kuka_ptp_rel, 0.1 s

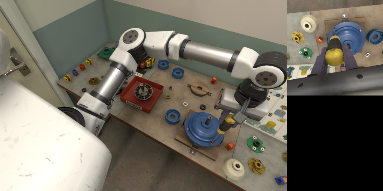R joints -5 112 79 97 66 98 77, 573 -358 1032, -1 1 -100, -14 99 1, 30. Torso joints 574. Base. Camera 199 -266 1499, 54 34 -77, 53 -85 -1

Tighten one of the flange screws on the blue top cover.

PTP_REL {A1 -0.15, A2 0.33, A3 0.26, A4 0.14, A5 -0.20, A6 -0.28, A7 -12.16}
GRIP(20.3)
